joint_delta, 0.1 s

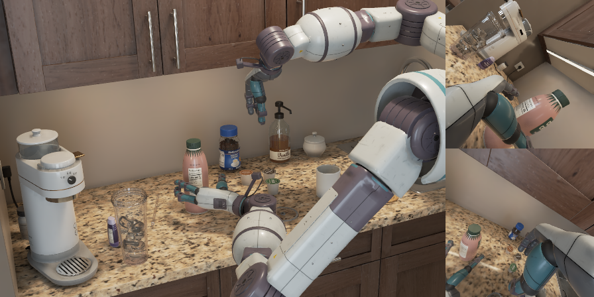R joints 117 -4 -93 90 -111 94 -77, 607 304 333, 1 0 -100, 99 -17 1, 70, tips 21 13 153, 30 103 154, 6 103 154. L joints 11 47 -20 111 133 63 1, 679 471 115, 100 -4 2, -4 -100 1, 119, tips 21 14 152, 30 -130 154, 6 -130 154. Torso joints 550. Camera -914 1001 867, 87 -33 -36, -37 -93 -4

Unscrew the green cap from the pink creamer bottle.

R500500500500500500500499t500501500i500500500m500500500 L552476486455508480480500t500500500i500500500m500500500
